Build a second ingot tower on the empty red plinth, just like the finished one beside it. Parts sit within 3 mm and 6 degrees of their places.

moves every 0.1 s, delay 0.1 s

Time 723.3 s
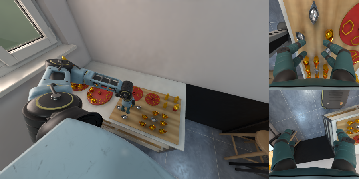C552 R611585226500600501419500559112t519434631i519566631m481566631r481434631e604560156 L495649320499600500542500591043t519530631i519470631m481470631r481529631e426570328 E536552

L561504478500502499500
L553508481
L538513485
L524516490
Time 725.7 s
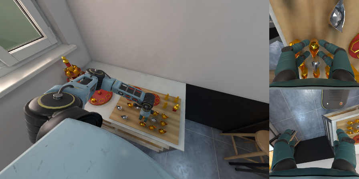C552 R611585226500600501419500559112t519434631i519566631m481566631r481434631e603560156 L519664312500600500543500590024t519520631i519480631m481479631r481521631e448583329 E536552

Lt500496500
Lt500501500i500501500m500501500r500499500
Lt500499499i500503499m500503499r500497499
Lt500500501i500501500m500500501r500501500
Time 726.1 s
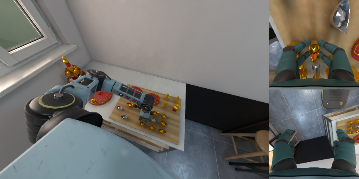C552 R611585226500600501419500559112t519434631i519566631m481566631r481434631e603560156 L519666312500600500543500590018t519518631i519484631m481483631r481517631e449585329 E536552

Lt500498500i500503500m500502500r500498500
Li500502500
Lm500503499r500497500
L499498500t500498499i500502499e502497502
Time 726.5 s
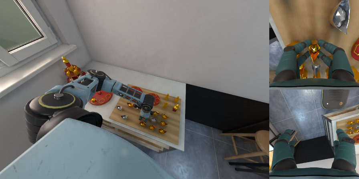C552 R611585226500600501419500559112t519434631i519566631m481566631r481434631e603560156 L519666312500600500543500590015t519517631i519485631m481484631r481516631e449585329 E536552

L499490500e500493504
L498481501t500499500
L492471505
L485466512500499500500
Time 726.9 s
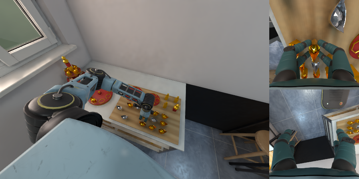C552 R611585226500600501419500559112t519434631i519566631m481566631r481434631e603560156 L519662312500600500543500590014t519516631i519486630m481485631r481515631e449583330 E536552

L473463522
L462463531
L453468538500499501500
L448474542
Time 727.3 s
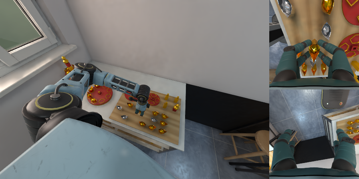C552 R611585226500600501419499559112t519434631i519566631m481566631r481434631e603560156 L510651319501600500542500591014t519516631i519486630m481485631r481515631e439576331 E536552

L445485545500498501500i500501500
L444493546
L444499547r500498499
L443501547500499500500
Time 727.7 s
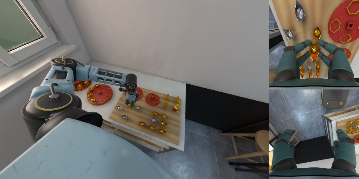C552 R611585226500600501419499559112t519434631i519566631m481566631r481434631e604560156 L493646334500600500541500591014t519516631i519486631m481485631r481515631e423567327 E536552

L443503547500498500500
L443504547
L443505547
L444506547501499501500
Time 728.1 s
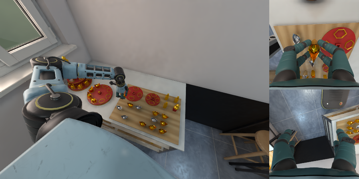C552 R611585226500600501419500559112t519434631i519566631m481566631r481434631e604560156 L475647349500600499539501592014t519516631i519486631m481485631r481515631e412562321 E536552

L444506546501498501500
L443507546m500501500
L443506546
L443506546501499500500
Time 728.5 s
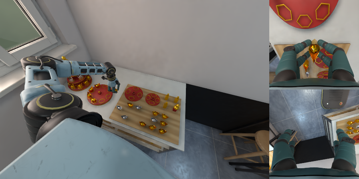C552 R611585226500600501419500559112t519434631i519566631m481566631r481434631e604560156 L457649365500600499538501593014t519516631i519486631m481485631r481515631e408559318 E536552

L444507546501498500500
L445508545
L449511542e515510512
L456514536501499501500e519511513
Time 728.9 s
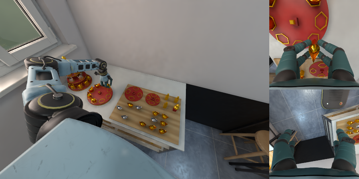C552 R611584226500600501419500559112t519434631i519566631m481566631r481434631e604560156 L439652380501600499536501593014t519516631i519486631m481484631r481515630e410561319 E536552

L468517527
L480518517
L489516508
L496511503
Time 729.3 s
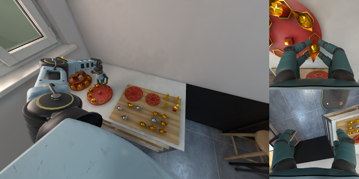C552 R611585226500600501419500559112t519434631i519566631m481566631r481434631e604560156 L429658389500600499536501593014t519516631i519486631m481484631r481515630e417566323 E536552

L499506501
hold
hold
hold
